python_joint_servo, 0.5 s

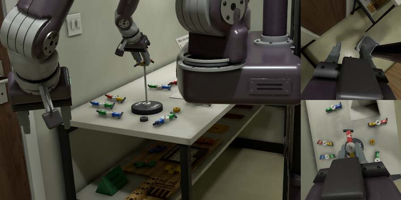R joints 38 67 -6 84 120 -36 -63, 415 -610 1008, -14 -55 -83, -97 26 -1, 29. L joints 49 -1 67 78 -139 -60 39, 348 330 1097, 27 -54 -80, -89 -45 0, 60. Torso joints 860. Base. Camera -21 986 1350, 24 -93 -29, -97 -24 -6
right.servo_j([0.662, 1.165, -0.107, 1.462, 2.094, -0.636, -1.092])
right.gripper.move(0.029)
left.servo_j([0.860, -0.014, 1.170, 1.355, -2.434, -1.039, 0.677])
left.gripper.move(0.060)
torso.move(0.860)
base.move(0.000, 0.000, 0.000)

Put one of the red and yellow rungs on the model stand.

right.servo_j([0.639, 1.313, -0.062, 1.352, 1.934, -0.641, -0.898])
right.gripper.move(0.020)
